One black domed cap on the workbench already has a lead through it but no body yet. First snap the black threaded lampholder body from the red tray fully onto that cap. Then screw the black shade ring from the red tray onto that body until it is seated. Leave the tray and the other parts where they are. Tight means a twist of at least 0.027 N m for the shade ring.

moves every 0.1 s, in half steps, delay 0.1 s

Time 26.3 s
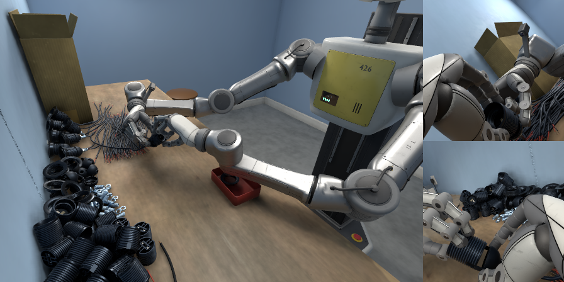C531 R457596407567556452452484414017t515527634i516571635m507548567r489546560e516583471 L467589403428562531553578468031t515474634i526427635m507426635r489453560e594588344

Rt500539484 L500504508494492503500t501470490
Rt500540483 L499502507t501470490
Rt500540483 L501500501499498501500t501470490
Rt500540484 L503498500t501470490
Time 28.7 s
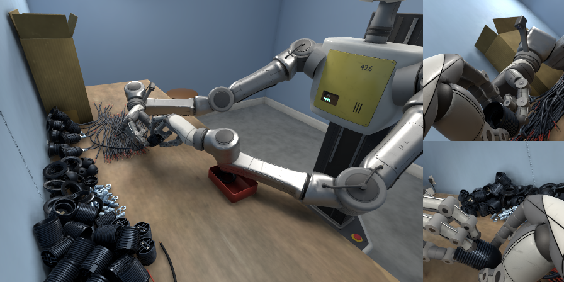C531 R456596409567556451451484414017t515528633i516573635m507548567r489546560e515582472 L464590405425561526553578467030t515474634i526428635m508427634r489453560e593592350

R511494491t504539484 L510498496t505458483
Rt504539484 L510496496t505458483
R508496494t504539484 L508498497t505458483
R504498499t504539484 L506498500t505458483
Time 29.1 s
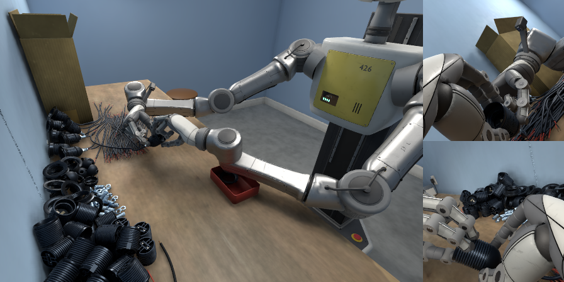C531 R457595407567556452452484414017t515528633i516572635m507548567r489546560e516583471 L465590404425561526553578468030t515474634i526428635m508427635r489453560e594592348

Rt504539484 L506498503t505458483
Rt504539484 L504498501t505458483m498519492
R504500499t504539484 L504498501t505458483
Rt505539484 Lt505459483
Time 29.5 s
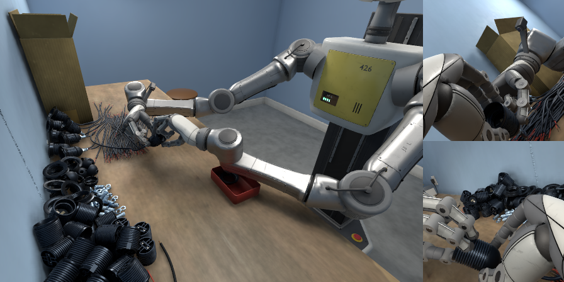C531 R457595407567556452452484414016t515528633i516573635m507548567r489546560e516583471 L466590404425561526553578468030t515473634i526428635m506427635r489453560e595592348

Rt504539484 Lt505459483
Rt505539484 Lt505459483
Rt505539484 Lt505459483
Rt505539484 Lt505459483
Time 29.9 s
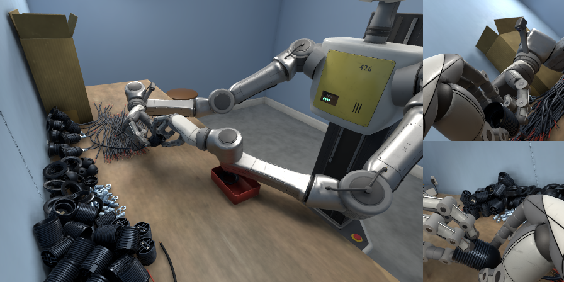C531 R457595407567556452452484414016t515528633i516573635m507548567r489546560e516583471 L466590404425561526553578468030t515473634i526428635m506427635r489453560e594592348

Rt505539484 Lt504459483
Rt505539484 Lt504459483
Rt502524492i504474491 Lt504459483
Rt500504499i500495499 Lt504459483
Rt500499500i500501500 Lt504459483
Lt504459483
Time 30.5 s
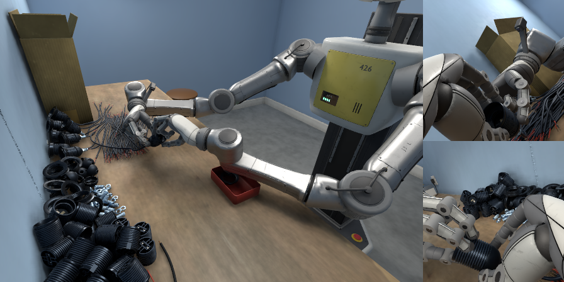C531 R457595407567556452452484414019t515526633i516573635m507548567r489546560e516583471 L466590404425561526553578468030t515473634i526427635m506427635r489453560e594592348

Ri500501500 Lt504459483
Rt500500499i500501500 Lt503460484
Rt499497500i500504500 Lt502468489i497515495m500515494
Rt499493500i501508500m500499505r500498504 Lt502470490i498514496m500514495
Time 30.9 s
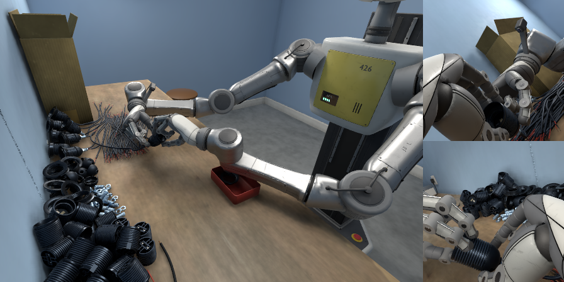C531 R457596407567556452452484414022t514524633i516576635m507548567r489546560e516583471 L466590404425561526553578468030t515473634i526427635m506427635r489453560e595592348

Rm500498508r500499506 Lt501470490
Rt499497501i500503500m500498508r500499507 Lt501470490
R504494499m500500507r500499506 Lt501470490
R508490497r500499505 Lt501470491m500514495
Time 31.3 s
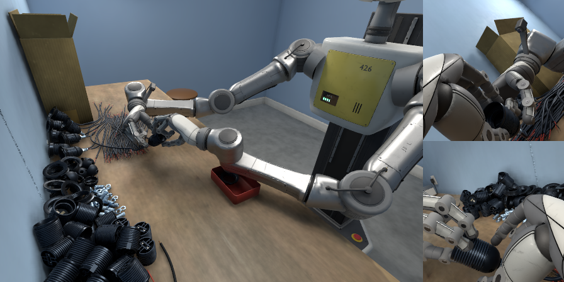C531 R457595407567556452452484414029t513519634i516582635m507546577r489544568e516583471 L466589404425561526553579468031t515473634i526427635m506426635r489453560e595592348

R514488494t500501500m500501503r500499503 Lt501470491
R516486496 Lt501470490
R513486496 Lt501470490
R508492497 Lt501470490
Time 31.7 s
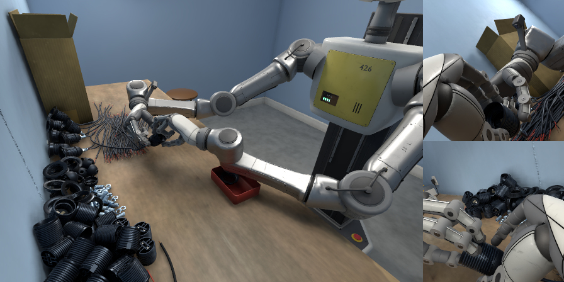C531 R460593406567556452451484414029t513520634i516582635m507547580r489543571e518586469 L466589404425561526553579468031t515474634i526427635m506426635r489453560e595592348

Lt501470490
Lt501470490
Rt500503500i500497500 Lt501470490
Rt501505500i500495500 Lt501470490
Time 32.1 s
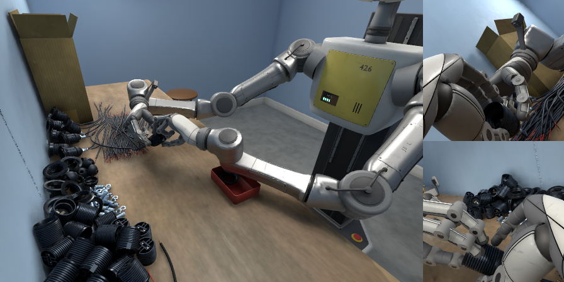C531 R460593406567556452452484414029t513520634i516582635m507547580r489543571e518586469 L466589404425561526553579468031t515474634i526427635m506426635r489453560e595592348

Ri500495500 Lt501470490
Rt501504500i500495500 Lt500470490
Rt500499500i500495500 Lt500470490
Ri500495500 Lt500470490
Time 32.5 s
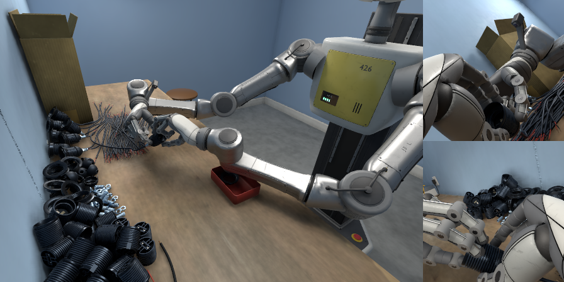C531 R460593406567556452452484414022t514523634i516575636m507547580r489543571e518586469 L466589404425561526553579468031t515474634i526427635m506426635r489453560e595592348

Ri500494500 Lt500470490
Rt501506499i501495499 Lt500470490i497514496
Rt502522495i503481494m500500498r500500498 Lt500470490
Rt503534490i505470488m500500496r500500497 Lt500470490
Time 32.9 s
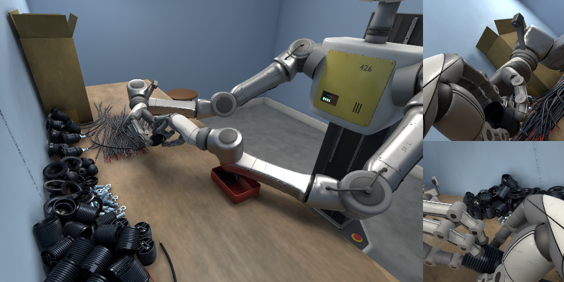C531 R460593406567556452452484414020t514524634i517572635m507547579r489543570e518586469 L466589404425561526553579468031t515474634i526427635m506426635r489453560e595592348

Rt504537487i506465484r500500497 Lt500470491
Rt504537487m500500497r500500497 Lt500470491
Rt504537487i507465485m500500497r500500497 Lt500470491
Rt504537487m500500497r500500497 Lt500470490
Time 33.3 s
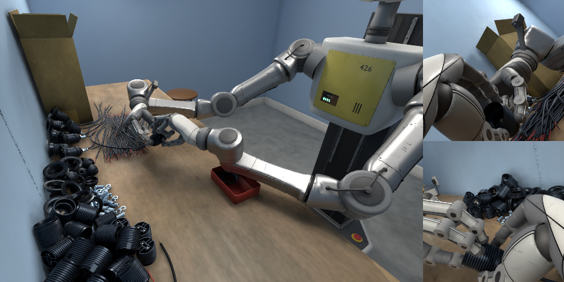C531 R460593406567556452452484414018t514525634i516571635m507547575r489543566e518586469 L466589404425561526553579468031t515473634i525427635m506426635r489453560e595592348

Rt504537487m500500497r500501497 Lt500468489i498516495m500515494
Rt504537487m500500497r500501497 Lt499470490i498515496m500514495
Rt504537487m500500497r500501497 Lt499471490
Rt504537487m500500497r500501498 Lt499470490
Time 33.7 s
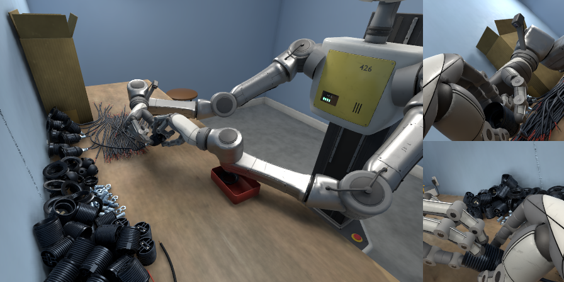C531 R460593406567556452451484414018t514525634i516571635m507547571r489544562e518586469 L466589404425561526553579468031t515473634i525427635m507426635r489453560e595592348

Rt504537487m500501497r500501498 Lt499471490
Rt504537487r500501499 Lt499471490
R501496499t504537487r500501499 Lt499471490
Rt504537487 Lt499471490
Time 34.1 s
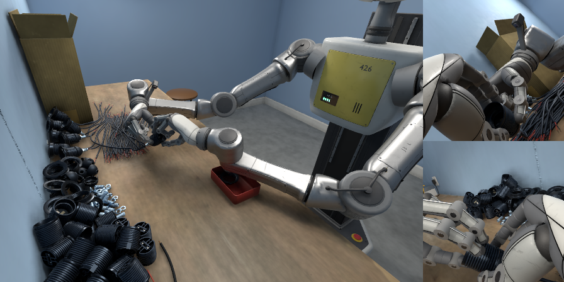C531 R460593406567556452452484414019t514525634i516571635m507548568r489546560e518586469 L466589404425561526553579468031t515473634i525427635m507426635r489453560e595592348

Rt503537487 Lt499471490
Rt503537487 Lt499467488i498517494m500516493
Rt503537487 Lt498471490i498515495m500515494
Rt503537487 Lt498471490
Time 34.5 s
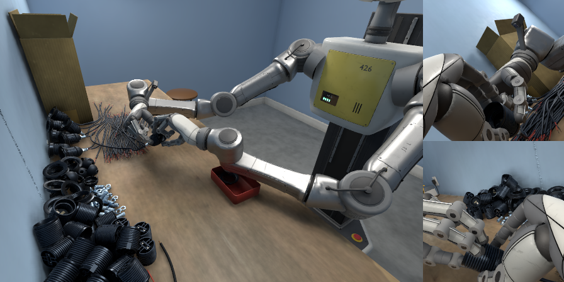C531 R460593406567556452452484414019t514525634i516571635m507548568r489546560e518586469 L466589404425561526553579468031t515473634i526427635m507426635r489453560e595592348

Rt503537487 Lt499478493i498511497m500511496
Rt503537487 Lt499493499i500503500m500503499
Rt503537487 Lt500500501i500499500m500499500
Rt503537487 Lt500501500
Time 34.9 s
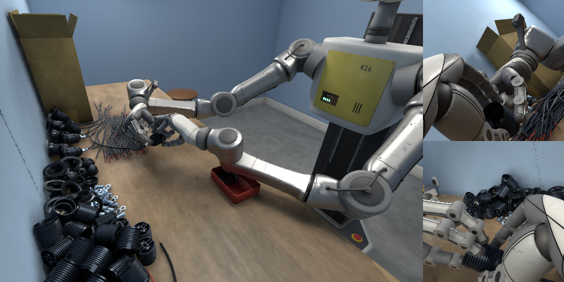C531 R460593406567556452452484414019t514525634i516571635m507548568r489546560e518585469 L466589404425561526553579468033t514475635i526426635m507425635r489453560e595592348

Rt503537487 Li500499500
Rt503538486 Lt500500499m500499500
Rt503538486i506465484 Lt500503500i500497500m500497500
Rt503539485 Lt499506500i500493500m500493500r500502503
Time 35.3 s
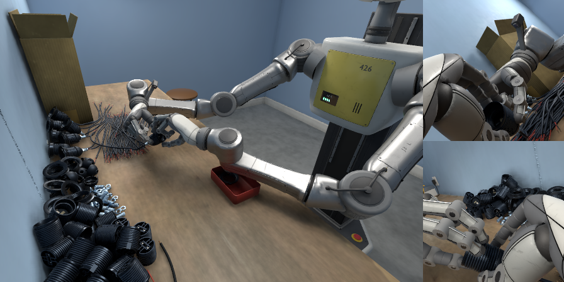C531 R460593406567556452452484414018t514525634i516570635m507548568r489546560e518585469 L466589404425561526553579468037t514476634i526423635m507423635r489453560e595592348

R503498500t504539485i507464483 Lt499507500i499491500m500491500r500501505
Rt504539485i505462482 Li500495500m500495500r500501506
Rt503540484i505462481 Lt500502500i500499500m500499500r500501506
Rt504541484i507461481 Lr500501505
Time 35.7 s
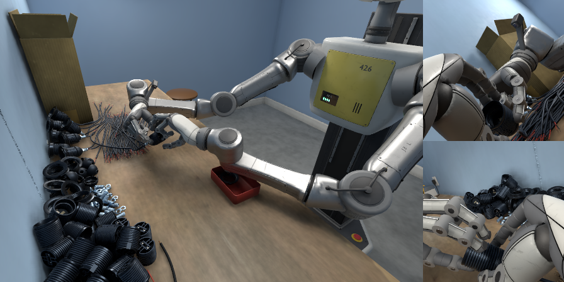C531 R460593406567556452452484414018t515526634i517571635m507548568r489546560e518585469 L466589404425561526553579468051t513482634i526416635m507415635r489455567e595592348

Rt504541484 L504498499t500502500i500499500m500499500r500502504
Rt504541484 L508494497t499505500i500495500m500495500
Rt504541484 L513488496t500501500i500498500m500499500
Rt504541484 L521476493t499503500i500496500m500497500
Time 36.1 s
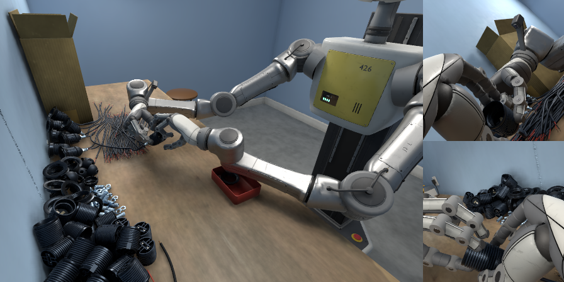C531 R459593406567556452452484414018t515526634i517571635m507548568r489546560e518585469 L467589404425561526553578468056t513485634i526413636m507413635r489457571e595592347

Rt504541484 L528468491i500498500m500499500
Rt504541484 L534462491t499505500i500495500m500495500
Rt504541484 L532464490t499507500i500493500m500492500e511468460
Rt504541484 L521476493t498509500i500491500m500490500e505476474
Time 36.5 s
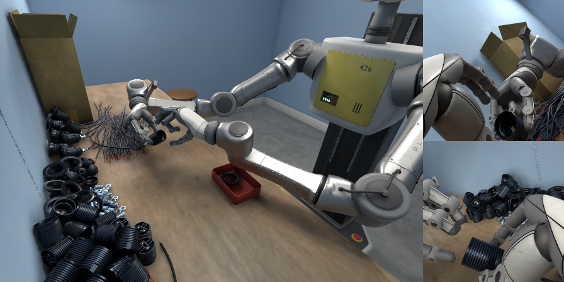C531 R460593406567556452452484414018t515526634i517571635m507548568r489546560e518585469 L472582402425561526553579468063t512489634i526409636m507410635r489457571e597588340

Rt504541484 Lt498510500i500490500m500490500
Rt504541484
Rt504541484 Li500497500
Rt504541484
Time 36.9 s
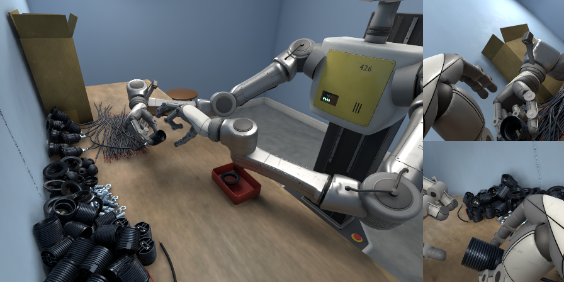C531 R459593406567556452452484414018t515526634i517571635m507548568r489546560e518585469 L474581401425561526553578468086t510500634i526398636m507398635r489457571e598585337

Rt504541484
Rt504541484
Rt504541484
Rt504541484 Lt500501500i498498500m499509499
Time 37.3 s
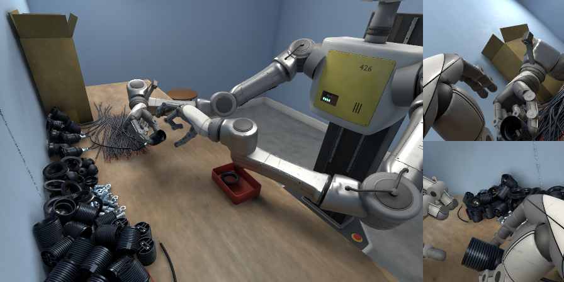C531 R460593406567556452452484414018t515526634i517571635m507548568r489546560e518585469 L474581401425561526553579468086t510500634i526398636m507398635r489457571e598585337

Rt504541484 Lt499505500i495494500m498530489
Rt504541483 Lt499508499i493492499m499549465
Rt504541483 Lt499508499i493493499m501541450
Rt504541484 Lm502521461
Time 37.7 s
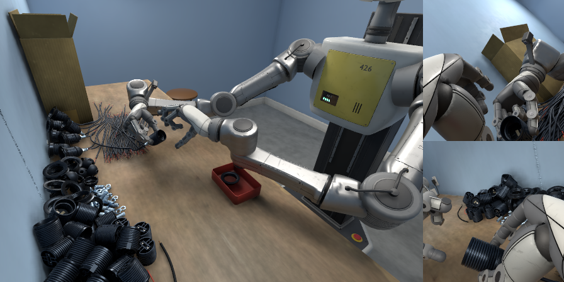C531 R460593406567556452452484414018t515526634i517571635m507548568r489546560e518585469 L474581401425561526553579468074t509507634i520391635m505442610r489457571e598585337

Rt504540484
Rt504540484 Lm500501494
Rt504540484
Rt504540484
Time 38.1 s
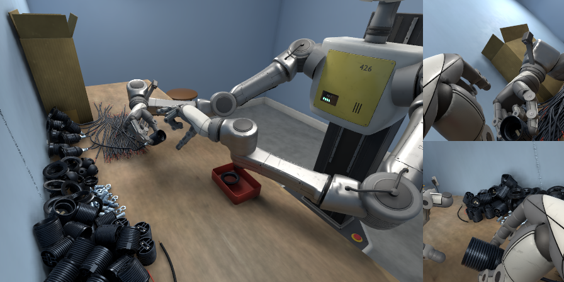C531 R460593406567556452452484414018t515526634i517571635m507548568r489546560e518585469 L474581401425561526553579468073t509510633i517388634m507453580r489457571e598585337

Rt504540484 Lt500498501i499503501
Rt504540484 L518498493497498492500t501494501i500507501
Rt504540484 L541500484496494479500t502491501i500510501
Rt504540484 L559504477494490469500t501490500i500511500
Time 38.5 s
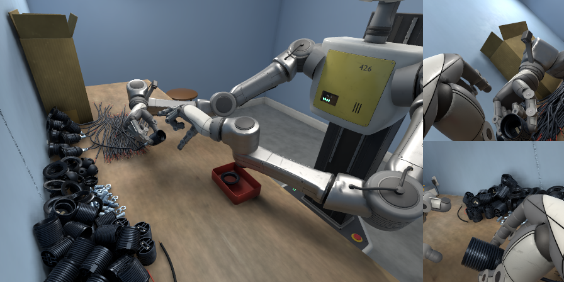C531 R459593406567556452452484414018t515526634i517571635m507548568r489546560e518585469 L476581400428565524557576467067t509507634i516394636m507453580r489457571e599582334

Rt505540484 L563506475493488465500i500510500
Rt505540484 L562506474494488463500i500510500
Rt505540484 L561506475494490463500t501498499i500504500
Rt505540484 L561506475493490465500t501495500i500504500
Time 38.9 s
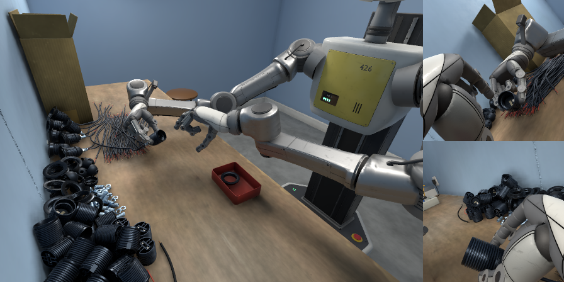C531 R460593406567556452452484414018t515526634i517571635m507548568r489546560e518585469 L490583394445582516576557471051t511498634i516407636m507453580r489457571e602559320

Rt505540484 L561506475493490465500t502491500i500503500
Rt505540484 L561506475494488463500t500497500i500504500
Rt505540484 L561506475494488463500t500483499i501519498m500500498r500499498
Rt505540484 L561506478493490465500t500499500i499500500m500500501r500500501
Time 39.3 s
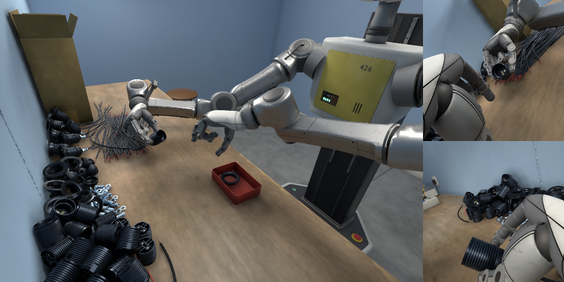C531 R460593406567556452452484414018t515526634i517571635m507548568r489546560e518585469 L503586389466594508591535476042t512491634i516412636m507453580r489457571e605538315

Rt505540484 L561506478493490465500t500501500i500496500m500500501r500500501e506412506
Rt505540484 L559506477493490465500t499504500i499491500m500500501e504418510
Rt505540484 L556506477493490465500i500497500e504424513
Rt505540484 L544504484496492473500
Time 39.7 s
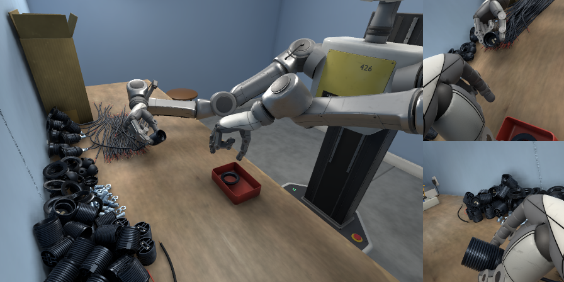C531 R460593406567556452452484414018t515526634i517571635m507548568r489546560e518585469 L519589382494600501598506484039t512488634i516412635m507453580r489457571e608517315

Rt505540484 L520500494
Rt505540483
Rt505540483
Rt505540484
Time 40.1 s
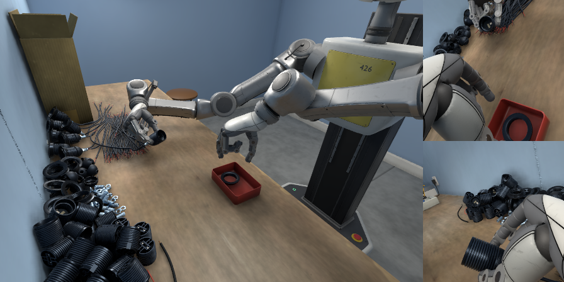C531 R460593406567556452452484414017t515526634i517571635m507548568r489546560e518585469 L522589381500600500599500485039t512488634i516411635m507453580r489457571e608514316

Rt505540484i506462482
Rt505540484
Rt505540484 L500500503
Rt505540484
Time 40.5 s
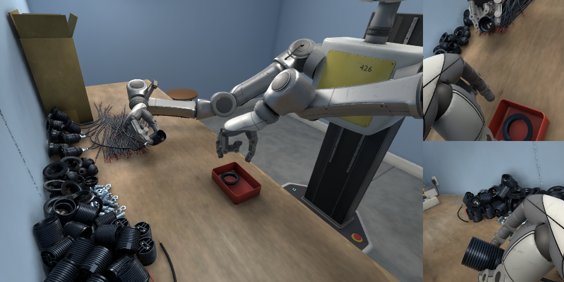C531 R460593406567556452452484414017t515526634i517571635m507548568r489546560e518585469 L521589381500600500599500485039t512488634i516411635m507453580r489457571e608514316

Rt505540484
Rt505540484
Rt505540484
Rt505540484
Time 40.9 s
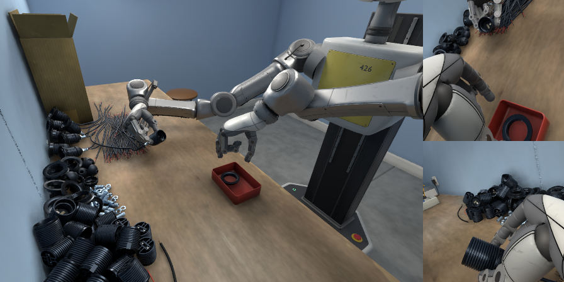C531 R460593406567556452452484414017t515526634i517571635m507548568r489546560e518585469 L521589381500600500599500485039t512488634i516411635m507453580r489457571e608514316

Rt505540484
Rt505540484 L499518499500502500500
Rt505540484 L496544496
Rt505540484 L497554497500502500500
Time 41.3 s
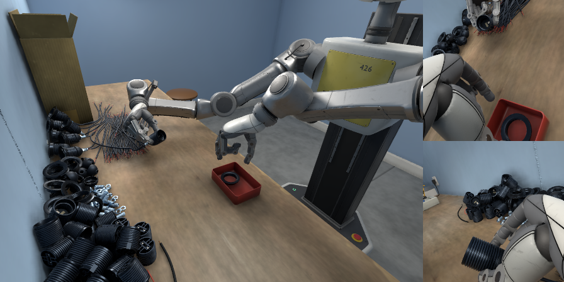C531 R460593406567556452452484414017t515526634i517571635m507548568r489546560e518585469 L521592381500600500599500484039t512488634i516411635m507453580r489457571e607515316

Rt505540484 L499548499
Rt505540484 L503538500
Rt505540484 L504532501
Rt505540484 L503526500e494520500
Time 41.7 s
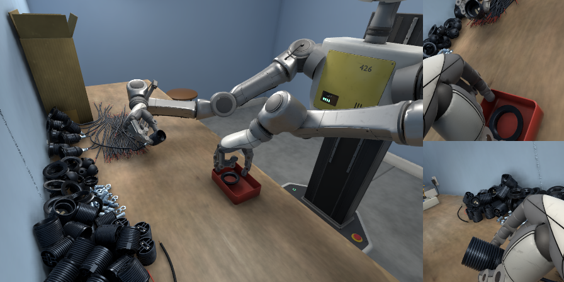C531 R460593406567556452452484414017t515526634i517571635m507548568r489546560e518585469 L520603381500600500599500484039t512488634i516411636m507453580r489457571e605526315

Rt505540484 L501522499
Rt505540484 L501516501
Rt505540484 L501510501
Rt505540484 L503504500
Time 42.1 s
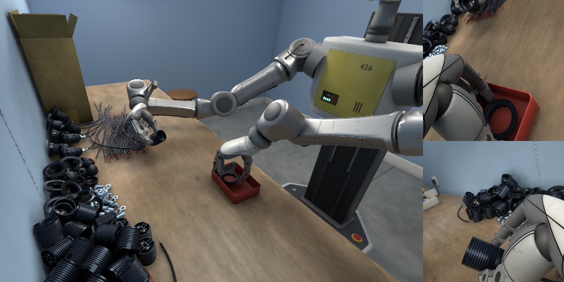C531 R460593406567556452452484414017t515526634i517571635m507548568r489546560e518585469 L520607381500600500599500484039t512487634i516411636m507453580r489457571e605528316

Rt505540484 L503500500
Rt505540484 Li500499500
Rt505540484 Lt500499500i500502500
Rt505540484 Lt501495500i500506500
